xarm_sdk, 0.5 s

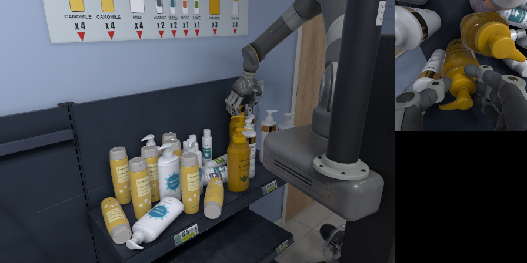R 706 -127 244, 24 5 -97, -1 100 4, 41, tips 0 -29 175, 30 13 174, 0 35 179, -30 30 178. Base. Camera -368 568 601, 86 -38 -33, -41 -91 -3
arm.set_servo_cartesian([706.4, -126.9, 244.4, 177.4, 13.8, -179.9])
arm.set_gripper_position(230)
arm.move_thumb(0.0, -29.3, 174.9)
arm.move_index(30.3, 13.5, 173.9)
arm.move_middle(0.0, 35.3, 178.8)
arm.move_ring(-30.3, 30.0, 177.9)
base.move(0.0, 0.0, 0.0)

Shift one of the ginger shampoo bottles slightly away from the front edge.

arm.set_servo_cartesian([706.2, -127.0, 250.1, 177.4, 14.1, -179.9])
arm.set_gripper_position(149)
arm.move_thumb(0.0, -3.7, 164.7)
arm.move_index(30.3, 13.0, 173.5)
arm.move_middle(0.0, 11.5, 172.3)
arm.move_ring(-30.3, 12.6, 172.8)
